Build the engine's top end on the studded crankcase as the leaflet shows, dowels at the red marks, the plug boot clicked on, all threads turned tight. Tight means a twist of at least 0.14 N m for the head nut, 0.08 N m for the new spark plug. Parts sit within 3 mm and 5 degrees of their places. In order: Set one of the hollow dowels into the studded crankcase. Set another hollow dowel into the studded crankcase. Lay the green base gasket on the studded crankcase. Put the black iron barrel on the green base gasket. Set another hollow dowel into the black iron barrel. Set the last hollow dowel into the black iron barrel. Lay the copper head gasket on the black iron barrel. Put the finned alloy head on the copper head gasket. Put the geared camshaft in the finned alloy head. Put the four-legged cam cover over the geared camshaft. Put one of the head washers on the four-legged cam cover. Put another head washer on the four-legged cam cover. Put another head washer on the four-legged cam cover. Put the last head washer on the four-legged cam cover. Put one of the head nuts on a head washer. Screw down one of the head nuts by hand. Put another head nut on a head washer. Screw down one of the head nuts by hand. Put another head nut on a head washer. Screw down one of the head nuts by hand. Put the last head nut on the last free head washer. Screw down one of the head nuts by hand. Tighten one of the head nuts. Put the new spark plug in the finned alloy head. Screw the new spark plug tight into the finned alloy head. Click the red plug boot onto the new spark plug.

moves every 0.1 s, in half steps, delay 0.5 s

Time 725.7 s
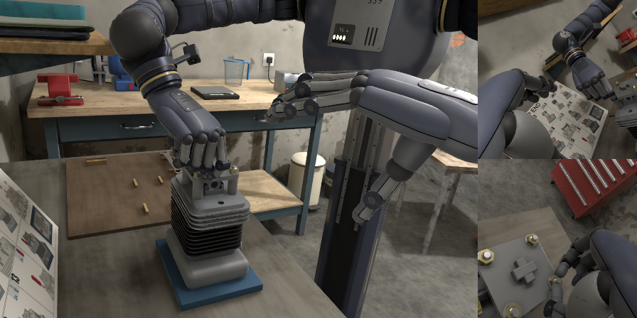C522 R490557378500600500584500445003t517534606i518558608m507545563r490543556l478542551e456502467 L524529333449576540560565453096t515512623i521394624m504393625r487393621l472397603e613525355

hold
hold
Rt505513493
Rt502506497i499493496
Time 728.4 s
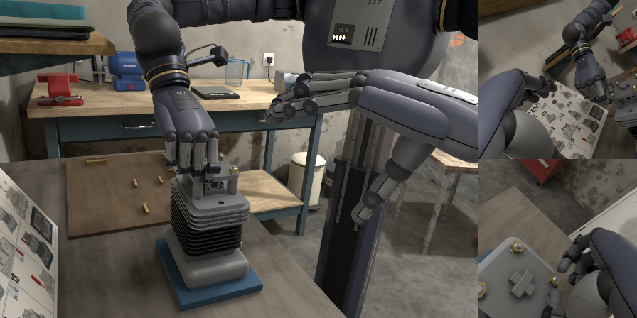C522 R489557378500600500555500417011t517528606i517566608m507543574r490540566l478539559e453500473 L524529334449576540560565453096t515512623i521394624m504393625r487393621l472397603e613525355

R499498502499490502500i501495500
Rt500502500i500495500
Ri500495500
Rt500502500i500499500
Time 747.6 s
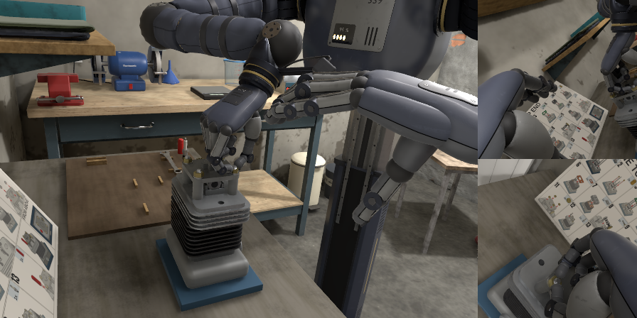C522 R503557385500600500427500432001t517535606i518558608m507544566r490540559l479540553e462507459 L524529333449576540560565453096t515512623i521394624m504393625r487393621l472397603e613524355

R499502504500502500500
R499504504500508500500
R499504504500516500500
R501504504501528498500
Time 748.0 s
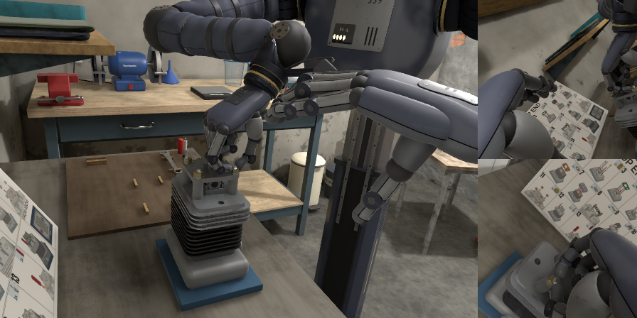C522 R503556386500600500420500440002t517534606i519558608m507545563r490542556l478542551e464508457 L524529333449576540560565453096t515512623i521394624m504393625r487393621l472397603e613524355

R501504504503540499500e522498471
R501504503502544501500e522480463
R501504503502542501500e520472464
R502504501500534500500e517478472
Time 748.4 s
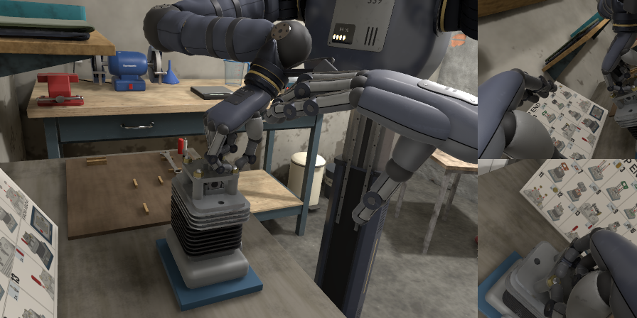C522 R503556386500600500418499442002t517534606i519558608m507545563r490542556l478542551e464508456 L524529333449576540560565453096t515512623i521394624m504393625r487393621l472397603e613524355

R502502501500524500500
Re507494490
hold
hold
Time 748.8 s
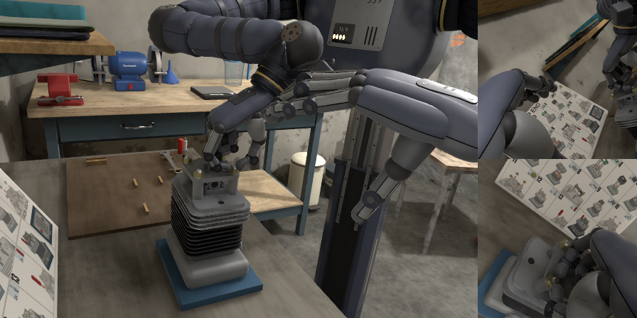C522 R503557386500600500406500465002t516534606i519558608m507545563r490542556l478542551e468507451 L523529334449576540560565453096t515512623i521394624m504393625r487393621l472397603e613524355

hold
Rt504511494i501489493r500501499
Rt501504498i500496498r500501500
Rt500499500i500501500r500499500
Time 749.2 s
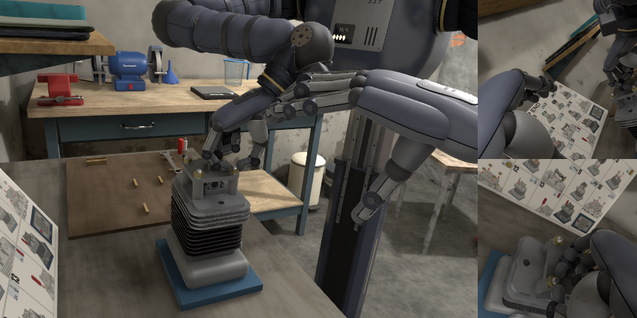C522 R503556386500600500402500482002t515534606i519558608m507545563r490542556l478542551e471504447 L523529333449576540560565453096t515512623i521394624m504393625r487393621l472397603e613525355

Rt501498500i501503500r500499500
Rt500496502i500504500
R499504502t500495500i500505500
Rt501496500i499508500m500499505r500499502l500499501
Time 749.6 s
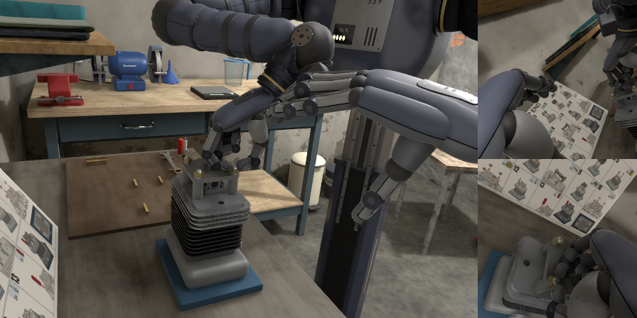C522 R503556386499600500402500482002t515534606i519558608m507545563r490542556l478542551e471503446 L524529333449576540560565453096t515512623i521394624m504393625r487393621l472397603e613525355

Rt502498499i498508501m500498507r500499506l500498505
Ri498507501m500498507r500499505l500499504
R497502503500502500500i498506501m500500506l500499503
Rt501500500i498505501m500501504r500500502l500500502
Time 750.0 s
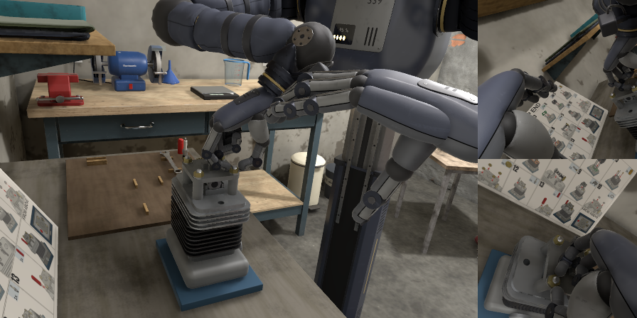C522 R503556386500600500402500483006t515531607i519560607m507545563r491542556l478542551e471503446 L524529334449576540560565453096t515512623i521394624m504393625r487393621l472397603e613525355

R494502505i497504501m500501503
Rr500500502l500500502
Rr499500502
Ri498503501l500500502
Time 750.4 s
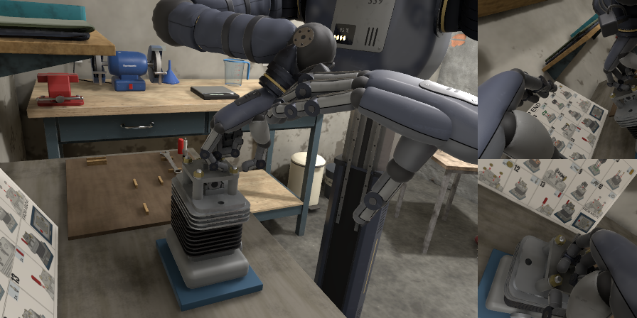C522 R504557386500600500402500483010t516529606i519565607m507542570r491540561l478540555e471503446 L524529333449576540560565453096t515512623i521394624m504393625r487393621l472397603e613525355

Ri498502502r500500502l501500501
Rr500500502l501500501
hold
hold
Ri498502501
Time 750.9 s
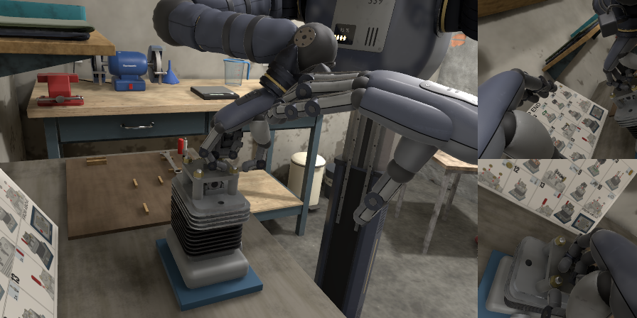C522 R504557385499600500401499483012t517528606i517567607m507543574r490540564l478540558e471503446 L524529333449576540560565453096t515512623i521394624m504393625r487393621l472397603e613525355

Ri498501501
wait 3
Ri498501500
R496504507501500498500
R496504505501488498500e489486507
R498504506501472498500i498501500e479470514
R497504503501448498500e466464529
R497504501501426496500i499500500
R498500499499408497500i500499500
R498500499499398497500
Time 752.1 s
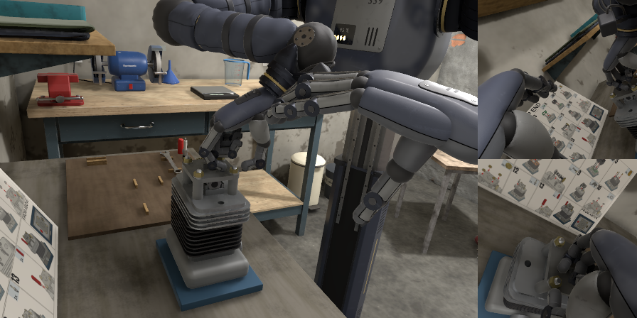C522 R503556385499600500402499483011t517529606i517566608m507543574r490540566l479540559e471503446 L524529333449576540560565453096t515512623i521394624m504393625r487393621l472397603e613525355

R498500499501394498500i500499500
R499500497498394499500i500499500e461470570
R501500496498400499500
R501500496501410498500
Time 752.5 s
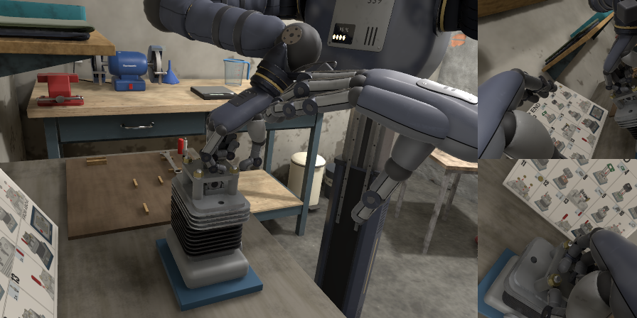C522 R503557386500600501414500449011t517529606i517567608m507543574r490540566l479540559e465497452 L523529334449576540560565453096t515512623i521394624m504393625r487393621l472397603e613524355

R501500496499428497500
R499498496497448497500t500501500i500498500
R499498497499472497500t500505500i500495500
R499498497498490499500
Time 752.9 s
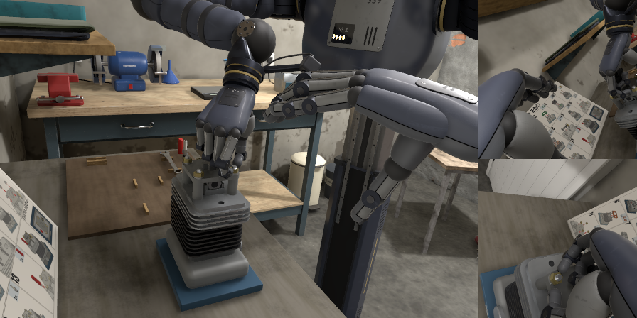C522 R503557386500600501465501406011t517528606i517565608m507543574r490540566l479540559e455491467 L523529334449576540560565453096t515512623i521394624m504393625r487393621l472397603e613524355

R500500500500498500500i500495500
Rt500502500i501495500
Ri500499500
hold
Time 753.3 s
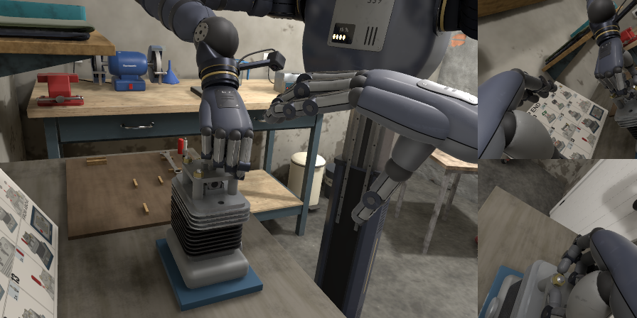C522 R503557385500600500529501404010t517529606i517565608m507543574r490540566l479540559e452486472 L524529333449576540560565453096t515512623i521394624m504393625r487393621l472397603e613524355

Rt501503497i501494496r500500499
Rt502511493i503486492m500500497r500500497l500500498
Rt502517490i504480487
R501500503i504480487m500500497r500500497l501500497
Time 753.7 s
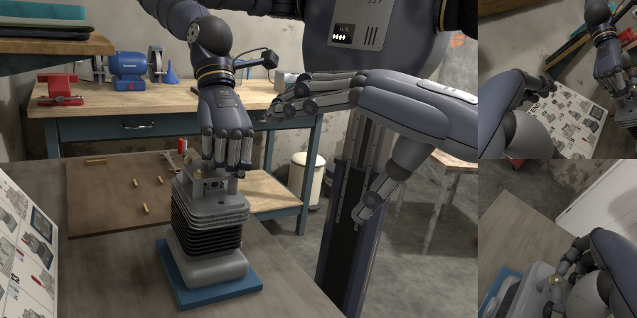C522 R503557385500600500533500406003t517534606i518560609m507543574r490540566l479540559e452485472 L524529333449576540560565453096t515512623i521394624m504393625r487393621l472397603e613524355

R501500503500504500500t501518490i503479486m500500497r500500497
R499500504500512500500m500500497l501501498
R497500503500524500500m500500497r500500497l500500498
R495500503500536500500m500500497l500500498e500506500
R495500503500544500500t503517490i504481488m500500497r500501497l500500498
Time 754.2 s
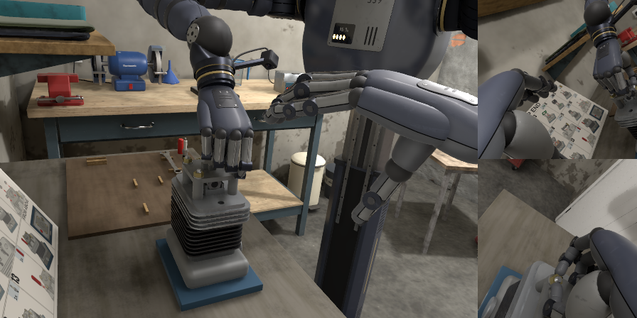C522 R503557384500600500533500406002t519535605i519560608m507544571r490540564l479540558e452485472 L523529333449576540560565453096t515512623i521394624m504393625r487393621l472397603e613524355

R495500503499546502500t503514492i503484490m500500497r500501497l500501498
R495500503499538502500m500500497l500501498
R493500502499526502500t503513492i503484490m500501498r500501498l500501498
R493500502499516502500t503513493i503485491
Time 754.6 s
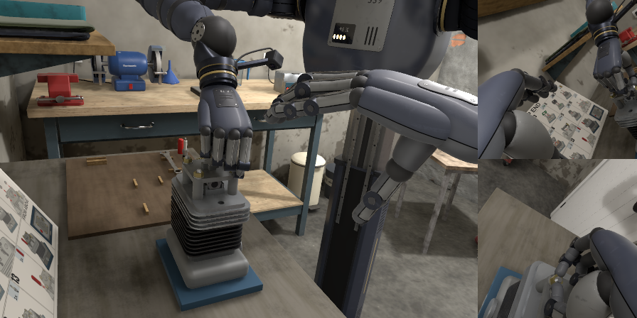C522 R503557385500600500524500403000t517536605i519558608m507544568r490540561l479540555e452486472 L524529333449576540560565453096t515512623i521394624m504393625r487393621l472397603e613524355

Rt504511494i503487492m500501499r500501499l500501499
Rr499502499
hold
hold
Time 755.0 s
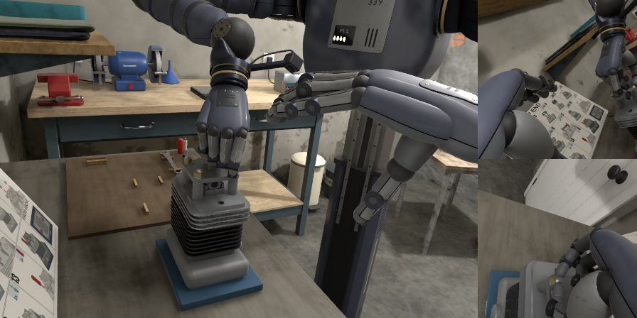C522 R503557385501600500494500400000t516536606i518558608m507544564r490541557l479541552e453489470 L524529333449576540560565453096t515512623i521394624m504393625r487393621l472397603e613525355

R493500502501508504500
R493500502501516504500
R492500504501526504500
R492500504501538504500
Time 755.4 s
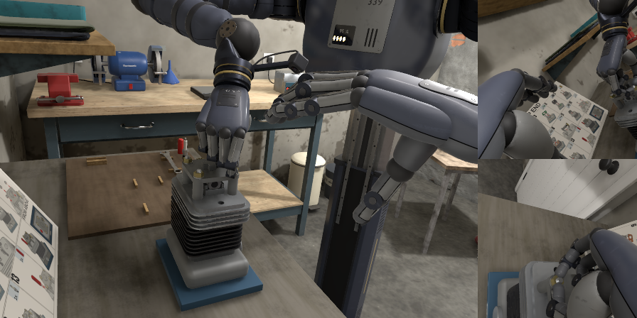C522 R503557385502600500487500401001t515536605i518558608m507545563r490542556l478542551e453490470 L524529333449576540560565453096t515512623i521394624m504393625r487393621l472397603e613525355

R494500505501544504500e516506469
R494500506501546503500
R494500506501540503500
R492500506501528503500
